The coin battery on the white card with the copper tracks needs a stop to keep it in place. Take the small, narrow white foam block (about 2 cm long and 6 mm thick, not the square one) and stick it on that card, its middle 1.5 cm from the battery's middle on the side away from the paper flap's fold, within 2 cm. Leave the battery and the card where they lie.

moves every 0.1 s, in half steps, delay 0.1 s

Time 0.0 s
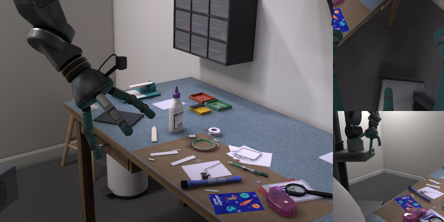C522 R480596460562573471440520422142t500418647i571541647m429541647e415479458

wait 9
R501500502500502500500t500501500i499500500m501500500
R501502506501508502500t500512500i490494500m510494500
R501504515502516504500
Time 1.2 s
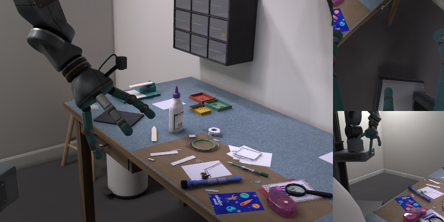C522 R480596460562573471440520423142t500418647i571541647m429541647e415479458

R504508528504530507500t500510499i491495499m509495499
R506512540508546510500t500507499i491495499m509495499
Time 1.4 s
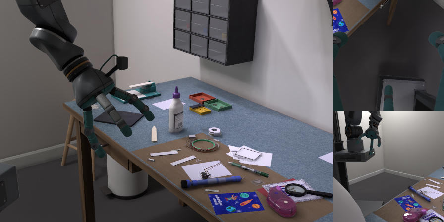C522 R481596461560574469437520425128t500428647i562536647m438536647e416479459

R508518553510560515500t500506500i490495500m510495500
R509522563513568516500t500505500i490494500m510494500
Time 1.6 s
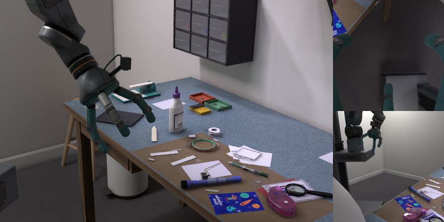C522 R481598465551577462424520438115t500434646i556532646m444532646e420482465

R509526575518574515500t500506500i489494500m511494500
R509530584518576513500t500507500i490494500m510494500
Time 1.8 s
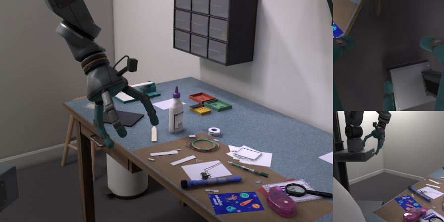C522 R482599469542580456415518451106t500436647i551530647m449530647e422484468

R510534590520576512500t500508500i490494500m510494500
R511538592521576509500t500508500i490494495m510494495
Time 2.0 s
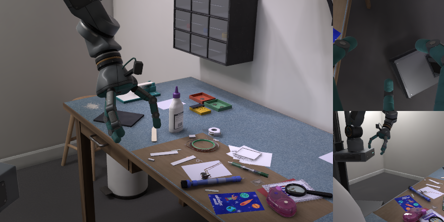C522 R482602476528584453405517474094t500440646i545526647m455526647e428488473

R511540592522576506500t500509500i490494492m510494492
R511540592523578504500t500509500i488493487m512493487
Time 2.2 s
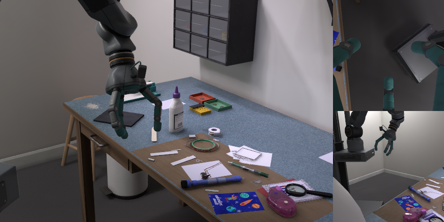C522 R483606484514587453401515498081t500445647i539523646m461523646e433494478

R511540592523578501500t500511496i490494490m510494490
R511540592524576498500t500512492i490494494m510494494
